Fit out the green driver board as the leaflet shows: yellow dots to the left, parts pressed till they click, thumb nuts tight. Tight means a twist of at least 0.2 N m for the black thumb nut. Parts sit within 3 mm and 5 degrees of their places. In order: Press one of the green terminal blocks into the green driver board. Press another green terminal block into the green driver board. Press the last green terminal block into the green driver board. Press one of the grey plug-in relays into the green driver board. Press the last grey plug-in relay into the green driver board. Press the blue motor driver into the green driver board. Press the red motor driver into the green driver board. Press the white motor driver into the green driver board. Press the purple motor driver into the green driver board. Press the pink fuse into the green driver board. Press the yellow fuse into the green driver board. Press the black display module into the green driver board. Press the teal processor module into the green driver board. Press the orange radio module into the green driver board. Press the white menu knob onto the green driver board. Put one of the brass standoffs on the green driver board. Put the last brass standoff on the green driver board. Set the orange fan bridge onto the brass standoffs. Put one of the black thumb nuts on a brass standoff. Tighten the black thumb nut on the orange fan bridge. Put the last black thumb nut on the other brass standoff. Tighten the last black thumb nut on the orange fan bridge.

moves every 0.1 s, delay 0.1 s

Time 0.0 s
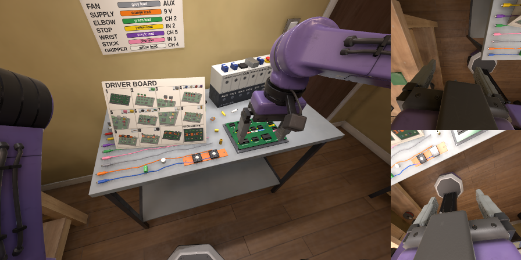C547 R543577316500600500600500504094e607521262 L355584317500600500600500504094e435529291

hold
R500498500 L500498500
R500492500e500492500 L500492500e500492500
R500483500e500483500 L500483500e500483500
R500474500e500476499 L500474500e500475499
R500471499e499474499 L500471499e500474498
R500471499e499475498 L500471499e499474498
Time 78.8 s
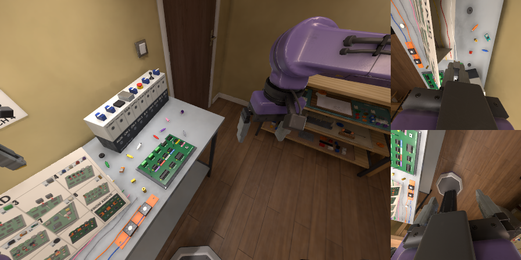C547 R543577316500600500600500505094e607521262 L372597311506600506435499576014e439512273

L551491541499502486500
L551494541499501485500
L550498542498500486500e494506510
L548502544498499487500e494510515
L544509547497498490500e495515521
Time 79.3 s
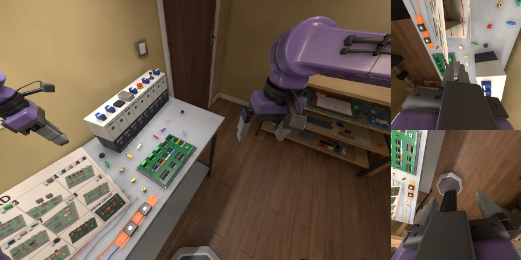C547 R543577316500600500600500505094e607521262 L396594330526597501439515578014e439513275

L540514548496497493500e494520525
L536519550495496497500e496526529
L533521550495495499500e497530530
L532523550496495500500e498534531
L531525550496494501500e499538530
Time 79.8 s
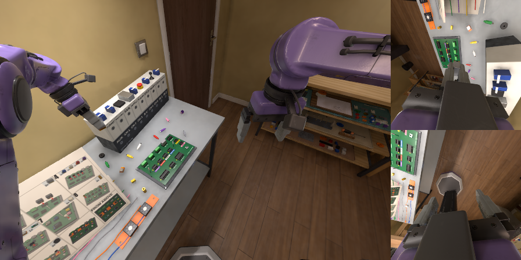C547 R543577316500600500600500505094e607521262 L414600352534594495437527573014e438523287

L532528549498494502500
L532531547499493503500
L534535543502492503500
L535538538503492504500
L537541531505492505500
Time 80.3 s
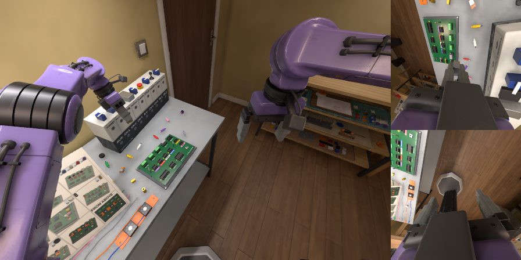C547 R543577316500600500600500505094e607521262 L429614373531595493429528565014e438542299

L539542525506493506500
L541542520508493507500
L543541516509493508500
L544542512509493509500e534513497
L541543509508494508500e527514496
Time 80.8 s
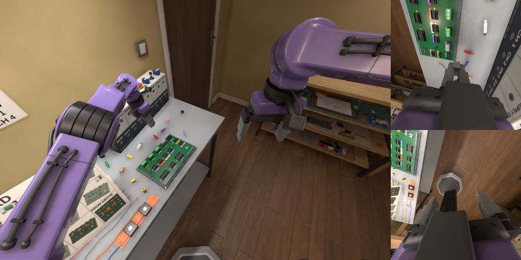C547 R543577316500600500600500505094e607521262 L448633384522597504420515558014e450554303

L534543506507495507500e516515499
L525539504506497505500e510516501
L513526503504498503500e504511500
L505512501
hold
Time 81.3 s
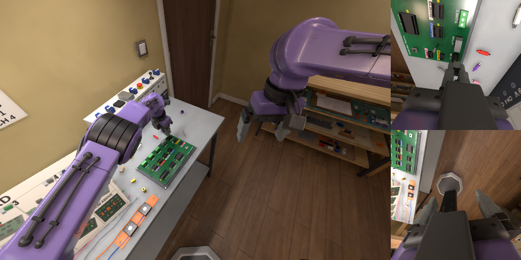C547 R543577316500600500600500505094e607521262 L463652387511598514415502553014e458561303

hold
hold
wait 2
L499499501
L499499500
hold
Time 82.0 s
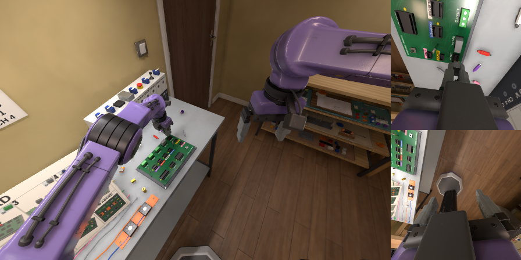C547 R543577316500600500600500505094e607521262 L463652387511598515415501553014e457561303

hold
L500500500
hold
L501505500
L503515500501500501500
L503518500
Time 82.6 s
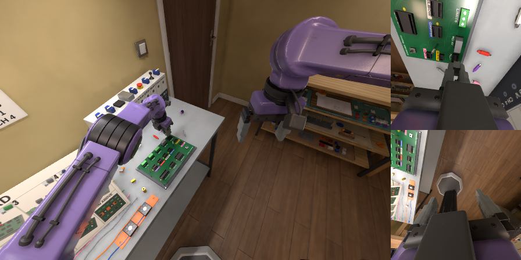C547 R543577316500600500600500505094e607521262 L463653387511598515415501553014e457562303

L503512500
hold
L500500500
hold
hold
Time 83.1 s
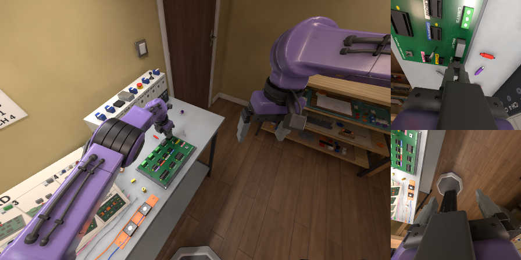C547 R543577316500600500600500505094e607521262 L464657387510598516415500553014e458565303

hold
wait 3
L500501501
L501503502500499500500
L501504502
L501504501
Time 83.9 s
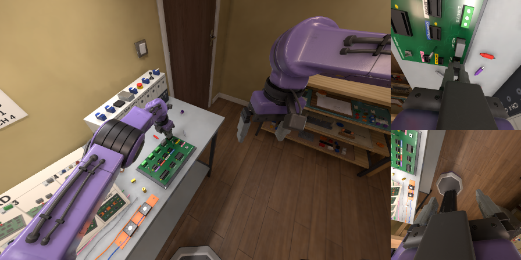C547 R543577316500600500600500505094e607521262 L464657388510598516415500552014e458566303

L500504500
L500505499
L499507500
L499509500
L499511500
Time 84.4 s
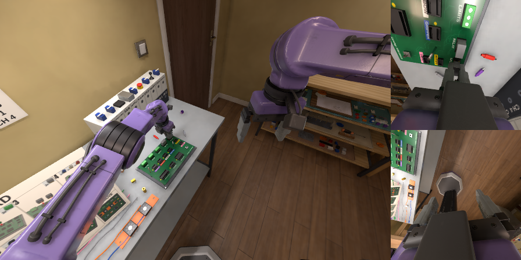C546 R543577316500600500600500505094e607521262 L464659388510598517415500552014e457568304

L499512500
L499512500
L499510500
L499504500
L499501500
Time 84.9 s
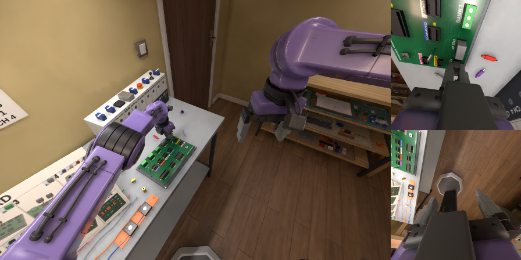C546 R543577316500600500600500505094e607521263 L464660388510598517415500552014e457569304

L499499500
L499498500
hold
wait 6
L499498500500500500514
L499498500500500500510
